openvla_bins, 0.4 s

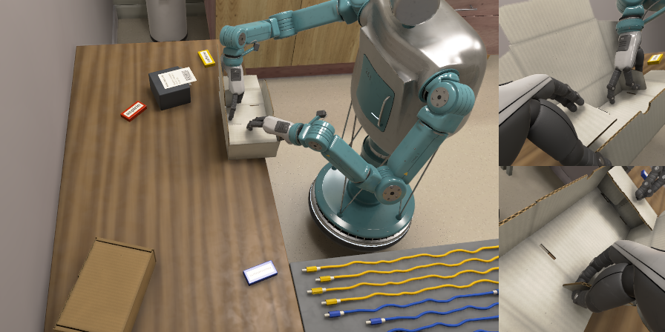R -51 -240 1627, -15 39 91, 13 92 -38, 34, tips 13 46 122, 18 57 121, -11 133 113. L 54 -109 1463, -27 14 95, 90 38 20, 85, tips 15 3 124, 21 -97 126, 4 -97 125. Base. Camera 1940, 6 -62 -79

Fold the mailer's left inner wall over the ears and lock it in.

128 128 128 128 128 128 51 128 128 128 128 128 128 128 128 128 132 145 140 112 176 108 223 128 128 128 128 128 128 128 128 128 128 128 128
